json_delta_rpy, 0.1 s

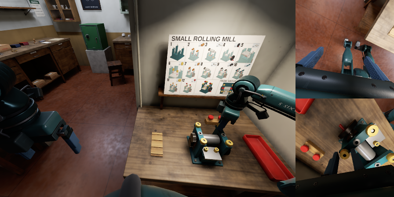R 397 -383 153, 0 0 -100, -73 68 -1, 32. L 290 221 270, -1 0 -100, 0 -100 0, 110. Base. Camera 115 -10 559, 78 -9 -61, -12 -99 0

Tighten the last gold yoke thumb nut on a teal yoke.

{"right": {"position": {"x": -0.1, "y": 0.0, "z": -0.5}, "rotation": {"roll": 0.0, "pitch": 0.0, "yaw": 4.8}, "grip": 0.34}}
